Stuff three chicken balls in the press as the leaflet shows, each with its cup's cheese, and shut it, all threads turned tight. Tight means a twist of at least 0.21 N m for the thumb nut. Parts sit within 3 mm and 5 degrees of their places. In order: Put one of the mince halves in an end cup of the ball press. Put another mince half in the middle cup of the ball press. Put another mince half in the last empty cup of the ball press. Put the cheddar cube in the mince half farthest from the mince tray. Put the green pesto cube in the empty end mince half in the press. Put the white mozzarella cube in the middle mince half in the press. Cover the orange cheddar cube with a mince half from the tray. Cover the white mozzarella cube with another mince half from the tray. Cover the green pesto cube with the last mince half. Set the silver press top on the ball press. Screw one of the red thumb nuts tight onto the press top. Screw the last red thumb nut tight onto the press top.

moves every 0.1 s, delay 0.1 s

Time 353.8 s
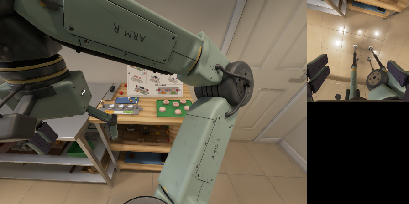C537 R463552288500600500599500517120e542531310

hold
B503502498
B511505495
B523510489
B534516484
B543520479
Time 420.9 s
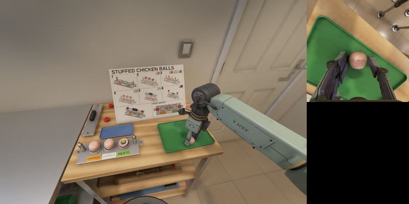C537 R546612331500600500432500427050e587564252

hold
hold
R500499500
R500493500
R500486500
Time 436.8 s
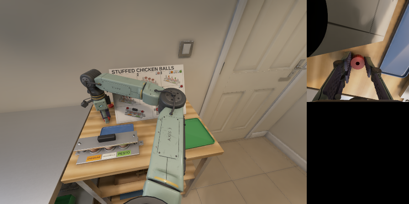C537 R434613365500600500541500409030e518564335

hold
R500498500
R500492500
R500486500
R500483500
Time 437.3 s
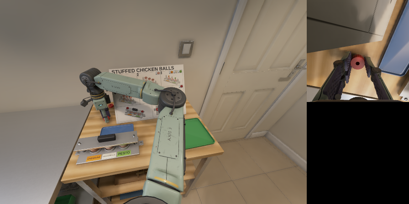C537 R434610365500600500541500409030e518562334

R500484500
R500490500
hold
hold
hold
R500491499500492500500
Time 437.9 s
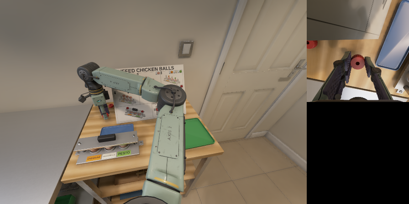C537 R434605365500600500541500409030e517560334

R502481498500483500500
R507470494500473500500
R515464489500465500500e511481492
R523465482500462500500e520478488
R529471476500462500500e527486487
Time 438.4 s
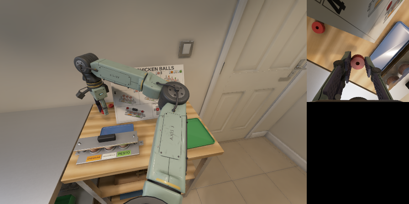C537 R438592361500600501577500437030e522552330

R533478473499462500500e533491485
R536485471499462499500e536491482
R538490469499462499500e537498482
R538493469499462500500e539498478
R538497470499462500500e538497475
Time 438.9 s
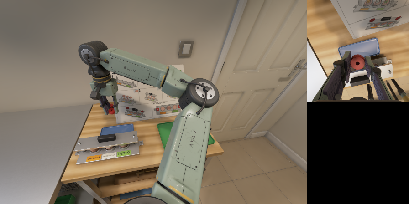C537 R455582347500600501600500497030e538549323

R538499469499461499500e539500473
R537501469499462499500e536500471
R535502471499464499500e533507474
R527504478499473500500e524513483
R518506486499484500500e517509487
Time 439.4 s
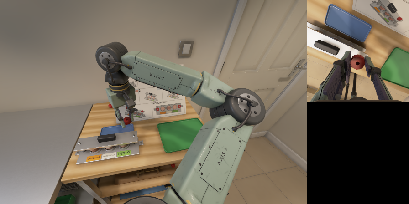C537 R475581331500600501578499563030e558550308

R508505494499493500500e508500491
Re502499497
hold
R500500500
hold
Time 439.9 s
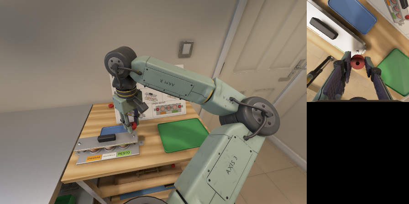C537 R480583327500600500567500574030e563552305

hold
hold
R500500499
hold
hold
hold
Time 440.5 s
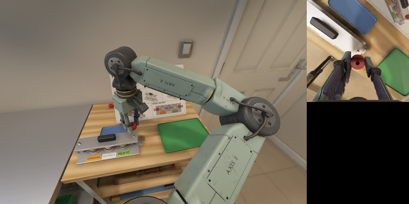C537 R480583327500600500567500574030e563552304

R500508500
R500517500
R500524500
R500525501
R500518500
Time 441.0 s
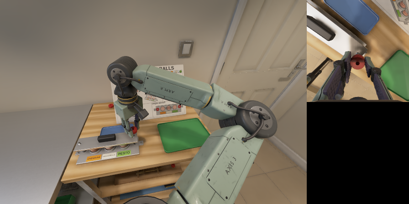C537 R480591327500600500567500574030e564555305

R500509500
R500505500
R500504500500503500500
R500502500500520499500e502487493
R500501500500538500500
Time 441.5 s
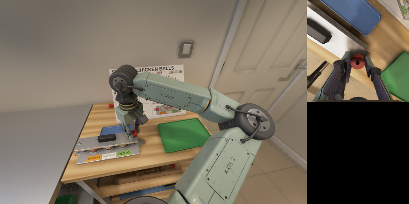C537 R480596327500600500576500565030e565556304

R501501500500551500500e502471482
R501501500500556500500
R501501500500558500500e500482488
R500501500500560500500e499494497
R500501499500560500500e499496498
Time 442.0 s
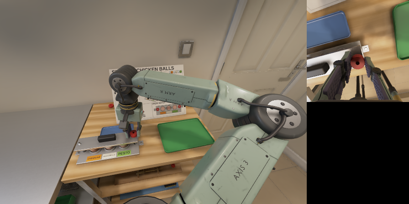C537 R480596327500600500595500467030e565546298

R500501499499559500500e500498499
R500501499499559500500e501503501
R500501499500560500500e500503502
R500501500499559500500e500503502
R500501500499559500500e499499500
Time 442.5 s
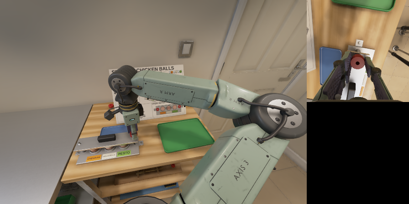C537 R480596327500600500513500401030e565545298

R500501500500560500500e499500500
R500501500499559500500e500504503
R499500500499558500500e500503503
R499500500499559500500e499497499
R499500500499559500500e499498500
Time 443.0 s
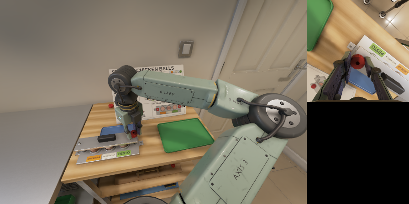C537 R480596326500600500417500444030e565545297

R500500500500561500500e500504503
R500500500500560500500e501503502
R500500501499559501500e500501500
R500500501500559501500e500500499
R500500501500559500500e500503502
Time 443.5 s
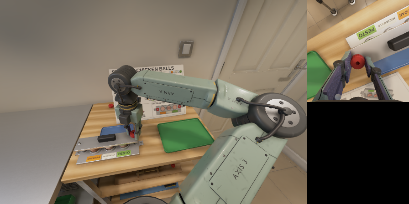C537 R480596327500600500408500540030e565545298

R500500501500553500500e500497498
R500500500500545500500e501501500
R500500500500527500500
R500500500500509500500e501504502
hold
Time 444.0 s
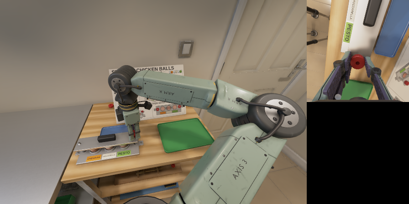C537 R480596327500600500461500592030e565546298

hold
R500500500500500500510
R500500500500500500509
hold
hold
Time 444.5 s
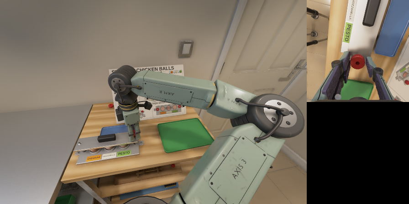C537 R480596327500600500461500592039e565546299

R500500500500497500500
R500500500500480500500
R500500500500461500500
R500500500500449500500
R500500500500444500500e500516509
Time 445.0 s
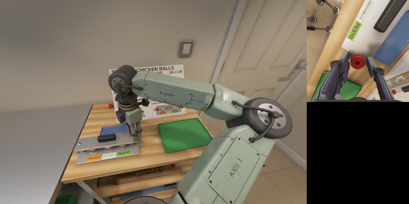C537 R480596327500600500422500562039e565554303

R500500499500442500500e500502501
R500500499500441500500e501495497
R500500500500440500500e501499499
R500500500500440500500e500500500
R500500500500441500500e501499499
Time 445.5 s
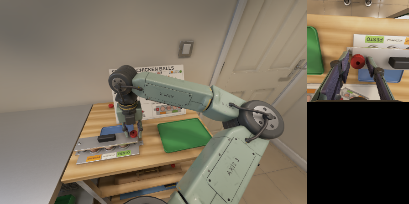C537 R480596327500600500405500469039e565554303

R500500499500440500500e501501500
R500500499500440500500e501503501
R500500500500442500500e501499499
R500500500500441500500e501499499
R500500500500441500500e501503501
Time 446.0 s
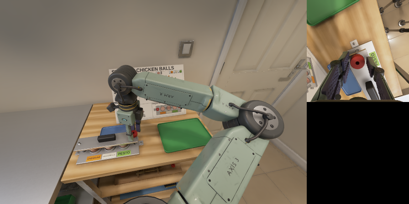C537 R480596326500600500499500400039e565554303

R500500500500442500500e501501500
R500500500500442500500e501499499
R501500500500441500500e501496497
R501500501500440500500e501500499
R500500500500441500500e500500500
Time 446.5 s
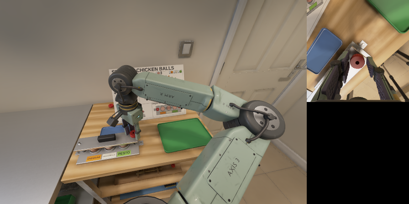C537 R480596326500600500589500454039e565554303

R499500500500441500500e500499500
R500500500500440500500e500501501
R500500501500441500500e500501501
R500500501500446500500e499508505
R500500500500455500482e499509505
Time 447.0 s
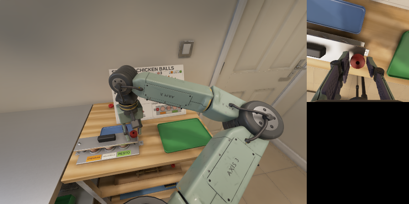C537 R480596327500600500588500548039e565555303

R500500500500473500500
hold
R500500500500499500500
hold
hold
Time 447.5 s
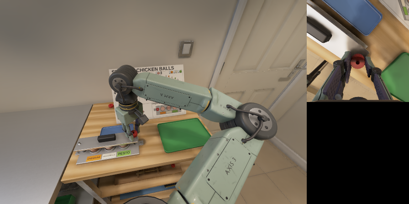C537 R480596327500600500567500574030e565557305

hold
hold
R500500500500503500500
R500500500500520500500e502486492
R500500500500539500500
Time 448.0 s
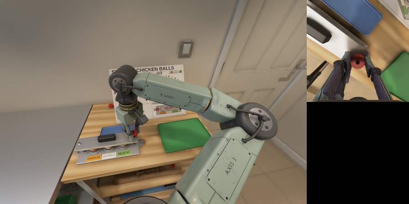C537 R480596326500600500576500566030e565555303

R500500500500551500500
R500500500500556500500
R500500500500559500500e499485490
R500500500500560500500e500498498
R500500500500559500500e500502501
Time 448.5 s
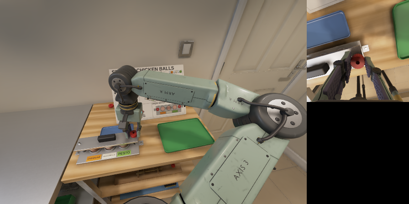C537 R480596326500600500595500467030e565545298

R501500500500559500500e500498499
R501500500500558500500e500499499
R501500500500560500500e500501500
R501500500499560500500e500502501
R501500499499561500500e500503502
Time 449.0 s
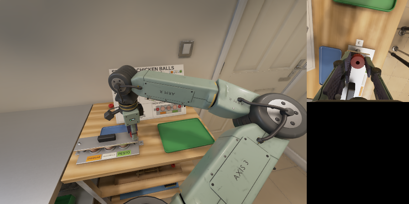C537 R480596326500600500524500403030e565545297

R501500499500559500500e500500500
R501500499499560500500e499498499
R501500499499560500500e499499500
R501500499499559500500e500503502
R500500499499559500500e500500500
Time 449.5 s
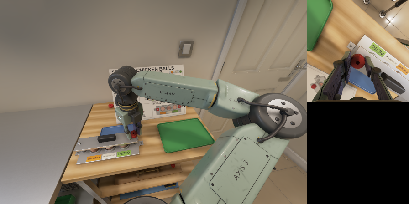C537 R480596327500600501417500444030e565546298

R500500499499560500500e500500500
R500500499499559500500e501504502
R500499499499559501500e501505502
R500499499499560501500e501499498
R500499499500558501500e500498498
